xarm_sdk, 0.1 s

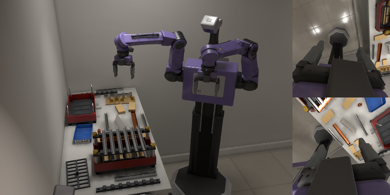R 389 -466 1284, 0 0 -100, 0 -100 0, 94. L 486 20 1284, 0 0 -100, 0 -100 0, 94. Base. Camera 1888 146 1975, -85 -27 -46, -30 95 -1
right.set_servo_cartesian([389.1, -466.4, 1283.5, 179.9, -0.1, 0.0])
right.set_gripper_position(850)
left.set_servo_cartesian([486.0, 20.4, 1284.3, 179.9, -0.1, 0.0])
left.set_gripper_position(850)
base.move(0.0, 0.0, 0.0)

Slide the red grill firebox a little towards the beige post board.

right.set_servo_cartesian([391.2, -468.3, 1282.4, 180.0, 0.0, 0.0])
left.set_servo_cartesian([489.0, 18.7, 1282.6, 180.0, 0.0, 0.0])
base.move(16.5, -0.6, -4.5)
